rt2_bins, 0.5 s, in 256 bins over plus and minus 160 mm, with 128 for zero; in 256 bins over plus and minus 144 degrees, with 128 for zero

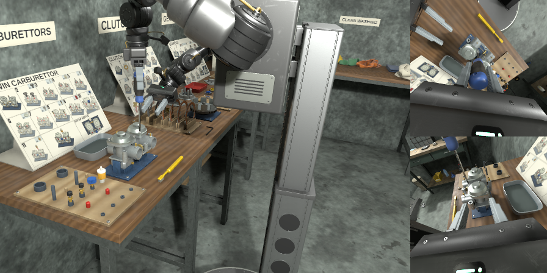R 418 -129 1008, 13 90 -42, 99 -15 0, 48. L 402 2 1140, -4 -2 -100, -39 92 0, 33. Base. Camera -19 987 1428, 18 -90 -40, -97 -23 6

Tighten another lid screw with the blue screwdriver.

0 128 128 128 128 128 128 145 130 126 127 128 128 176 255 128 128 128
